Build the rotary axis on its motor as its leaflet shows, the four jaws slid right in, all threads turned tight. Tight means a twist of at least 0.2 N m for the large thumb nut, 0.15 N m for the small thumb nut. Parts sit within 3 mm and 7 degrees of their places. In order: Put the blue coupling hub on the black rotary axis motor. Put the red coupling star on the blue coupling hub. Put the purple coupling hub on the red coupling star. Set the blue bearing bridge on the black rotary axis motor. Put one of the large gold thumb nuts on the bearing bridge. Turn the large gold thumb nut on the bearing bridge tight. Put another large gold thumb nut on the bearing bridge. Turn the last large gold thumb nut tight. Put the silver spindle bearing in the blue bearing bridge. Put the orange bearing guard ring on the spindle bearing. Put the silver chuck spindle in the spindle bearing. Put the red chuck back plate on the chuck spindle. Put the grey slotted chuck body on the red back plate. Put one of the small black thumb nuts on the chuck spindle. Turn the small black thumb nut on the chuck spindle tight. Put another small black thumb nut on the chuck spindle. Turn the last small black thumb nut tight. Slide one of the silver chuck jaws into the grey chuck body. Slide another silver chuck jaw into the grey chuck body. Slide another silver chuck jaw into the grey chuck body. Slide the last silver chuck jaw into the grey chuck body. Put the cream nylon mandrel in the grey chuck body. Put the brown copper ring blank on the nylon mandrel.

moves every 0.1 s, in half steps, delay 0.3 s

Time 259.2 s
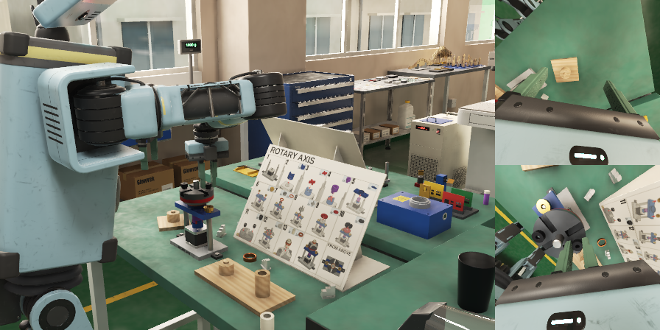C516 R472611589502600500594499535019e508539523 L420610643500600501507499600106e345556660

hold
R500500500500546500500
R500500500500592500500e498498501
R500500500500610500500
R500500500500610500500
R500500500500612500500e499500502
R500500500500612500500
R500500500500612500500
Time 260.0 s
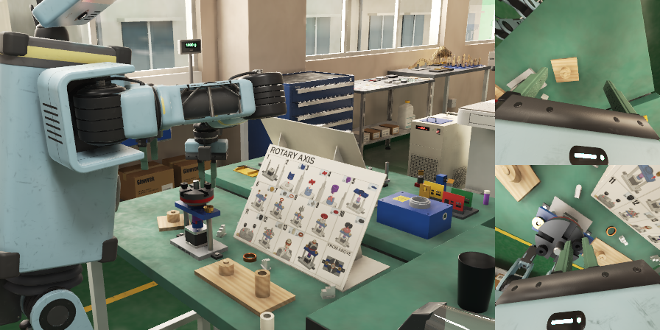C516 R472611589502600500598498483019e508539523 L420610643500600501507499600106e345556660

R500500500500612500500e499500502
R500500500499612502500
R500500500499610502500
R500500500500610500500e499498502
R500500500498612499500
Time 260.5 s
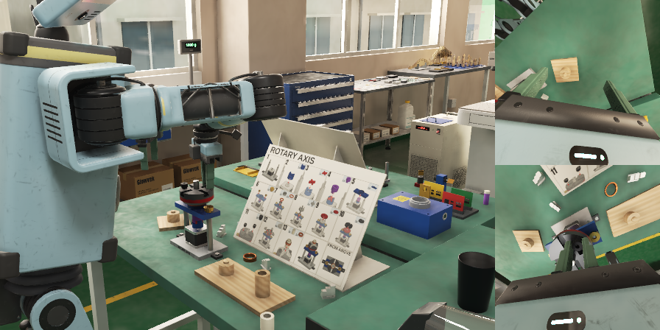C516 R472611589502600500525499403019e508539523 L420610643500600501507499600106e345556660

R500500500498612499500
R500500500500612500500e500500500
R500500500500612500500
R500500500500612500500
R500500500500612500500e500500500
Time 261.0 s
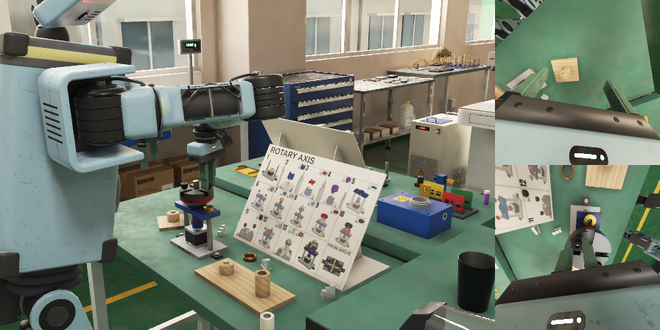C516 R472611589502600499430501429019e508540523 L420610643500600501507499600106e345556660

R500500500500612500500
R500500500500610500500
R500500500500610500500e500500500
R500500500500612500500
R500500500500612500500
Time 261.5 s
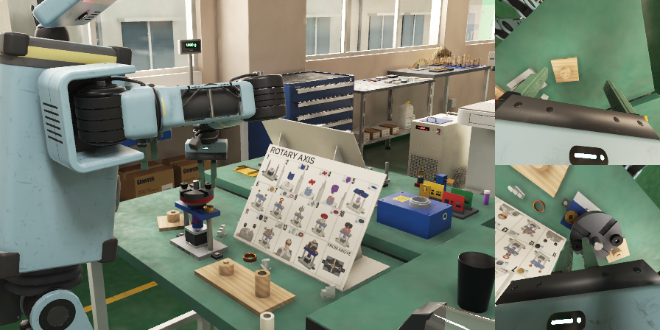C516 R472611589502600499403502524019e508541523 L420610643500600501507499600106e345556660

R500500500500612500500e501502498
R500500500500612500500
R500500500500612500500e500500500
R500500500500612500500
R500500500500612500500
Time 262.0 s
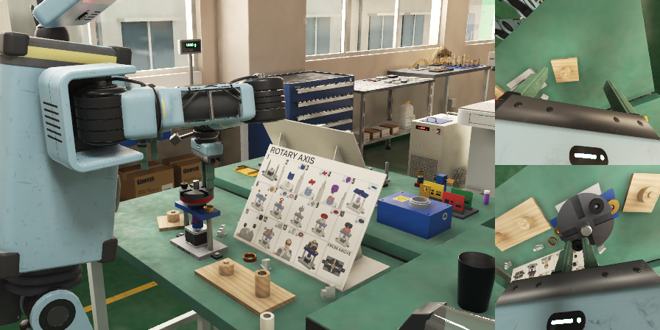C516 R472611589502600499461501592019e508541523 L420610643500600501507499600106e345556660

R500500500500604500500e500500500
R500500500500564500500
R500500500500524500500
hold
hold
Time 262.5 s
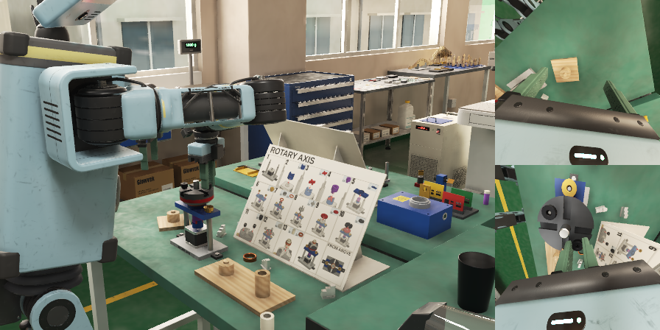C516 R472612589502600500563499578019e508541523 L420610643500600501507499600106e345556660

R500500500500500500510
R500500500500500500506
hold
hold
R500500500500492500500
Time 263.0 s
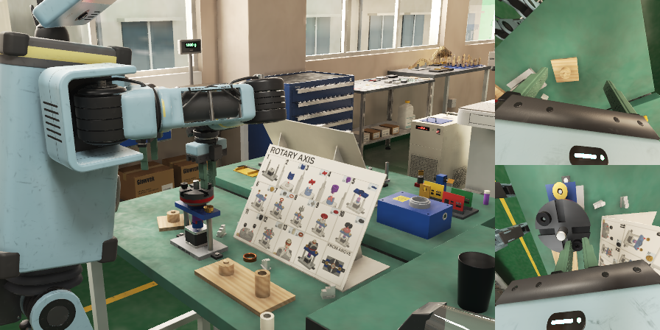C516 R472612589502600500566499575027e508541523 L420610643500600501507499600106e345556660

R500500500500456500500
R500500500500418500500
R500500500500400500500e500496500
R500500500500396500500
R500500500500396500500
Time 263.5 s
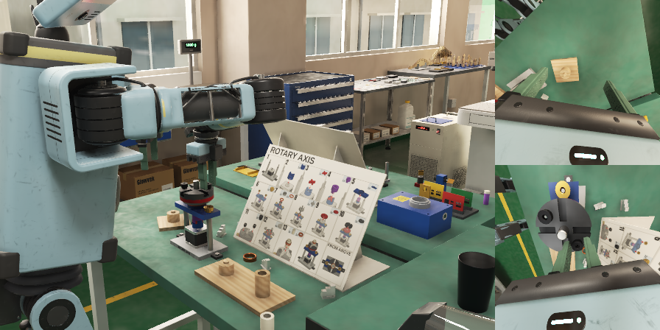C516 R472612589502600500548500588025e508542523 L420610643500600501507499600106e345556660

R500500500500396500500e500496500
R500500500500396500500
R500500500500394500500
R500500500500394500500e499496502
R500500500500396500500
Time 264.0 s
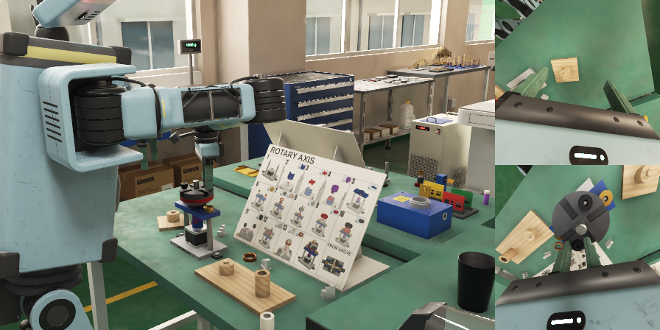C516 R473612589502600500456501590025e508541523 L420610643500600501507499600106e345556660

R500500500500396500500
R500500500500396500500e499496502
R500500500500396500500
R500500500500396500500
R500500500500396500500e498498501
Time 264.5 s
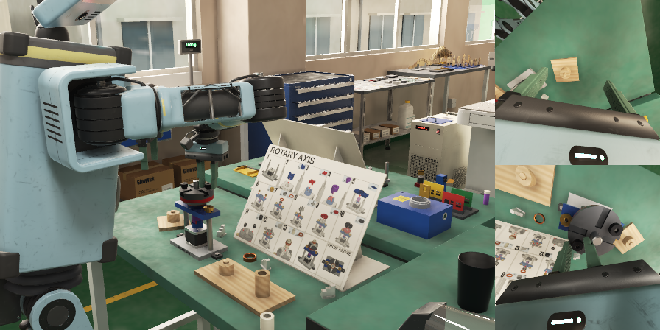C516 R473612589502600500401502514025e508540523 L420610643500600501507499600106e345556660

R500500500500396500500
R500500500500394500500
R500502500500396500500e499498502
R500500500500396500500
R500500500500396500500
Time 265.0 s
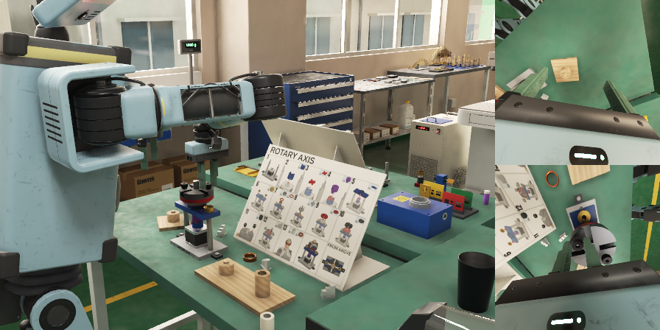C516 R473611589502600500425501433025e508540523 L420610643500600501507499600106e345556660

R500500500500396500500e500496500
R500500500502402501500
R500500500500438500500
R500500500500478500500
hold
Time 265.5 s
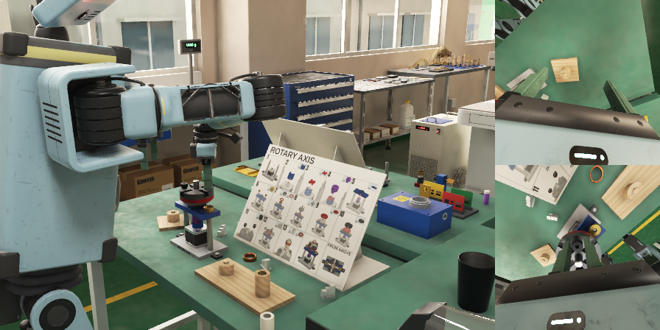C516 R473612589501600499513499401025e508540523 L420610643500600501507499600106e345556660

R500500500500500500487
hold
hold
hold
R500500500500500500493
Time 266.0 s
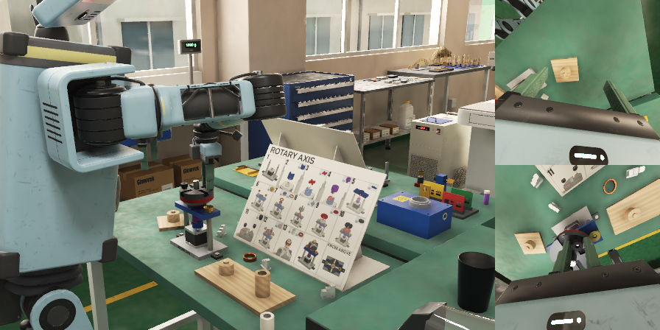C516 R472612589501600499539499408019e508539523 L420610643500600501507499600106e345556660

R500500500500500500504
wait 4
R500500500500544500500
R500500500500586500500e500498500
R500500500500602500500
R500500500500604500500
R500500500500606500500e500500500
R500500500500606500500
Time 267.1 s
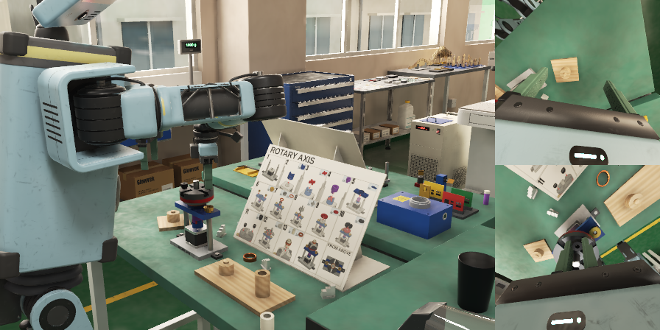C516 R472612589501600500500500400018e508539523 L420610643500600501507499600106e345556660

R500500500500604500500
R500500500500604500500e499500502
R500500500500604500500
R500500500500604500500
R500500500500606500500e500500500
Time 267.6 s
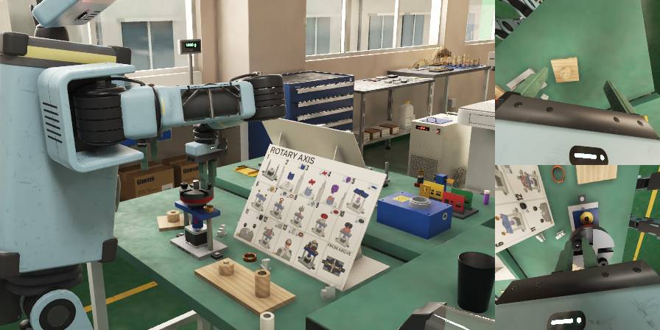C516 R472612589502600500423501436018e508540523 L420610643500600501507499600106e345556660

R500500500499606502500
R500500500499604502500
R500500500500600500500e500500500
R501500502500578500500
R501500502500552500500
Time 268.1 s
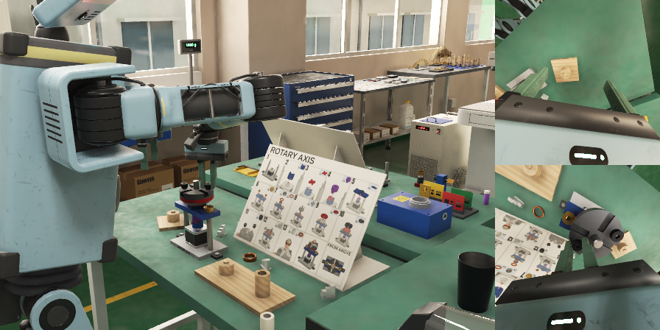C516 R472612589501600500407501536018e508541523 L420610643500600501507499600106e345556660

R499500502500476500500
R499500502
hold
hold
hold
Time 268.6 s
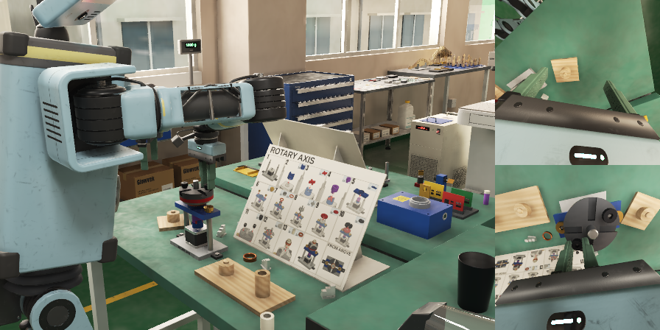C516 R472612589502600499422502562018e508541523 L420610643500600501507499600106e345556660

R500500500500500500510
R500500500500500500507
hold
hold
R500486500 L509500498499506498490
R501464498 L526498495497514497500
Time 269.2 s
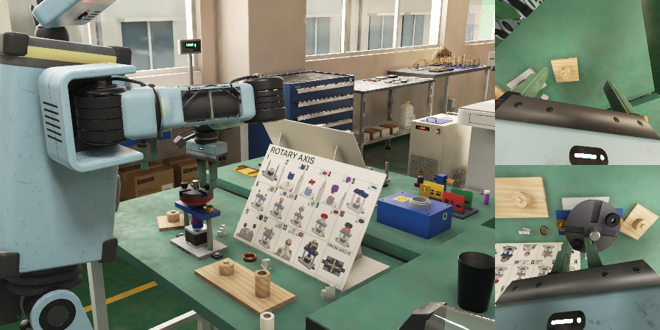C516 R472612589502600499421502561025e508541523 L420610643500600501507499600106e345556660

R528462489 L555508488495522495480
R576488471e526488445 L588526481496530493500
R607524459502500501500e532506428 L609544474496532493487
R611556458e527524431 L615548474496528491500
R589574464 L613552475496526491490
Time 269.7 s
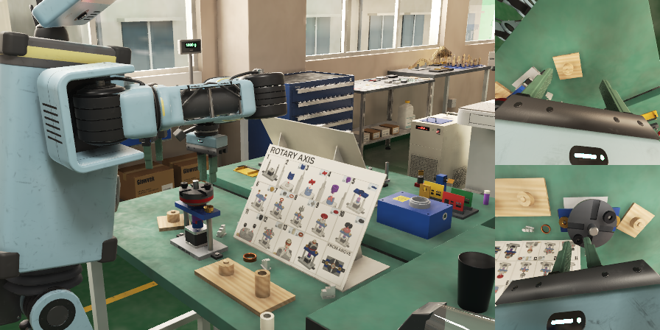C516 R476606587502600499421502561025e511538517 L428611642503600498519502598081e355559660

R558572479 L610554477496524491500
R528560489 L608558476498524491489
R512538495 L610558477498524491500
R504518499 L608560476498524491488
L606564477499526489500
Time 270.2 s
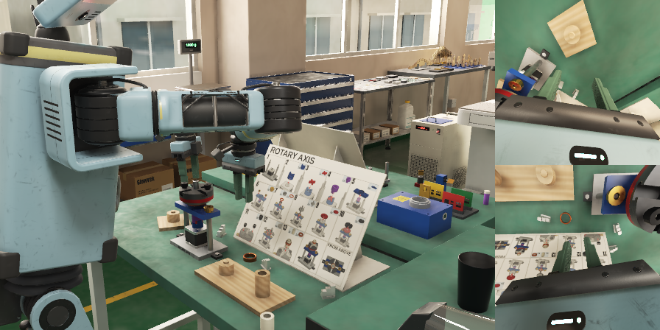C516 R499621578501600500421501561025e515546505 L458625635508599492544503590052e381568652

L593562480499524489493
L573554483499520489500
L549540489500514492500
L526526495
L511512499
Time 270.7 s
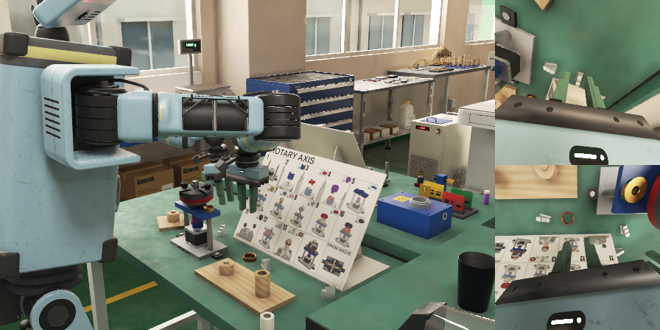C516 R500625578501600500421501561025e515547505 L485641628513598487563502577029e404574635

L502506501
hold
hold
hold
hold
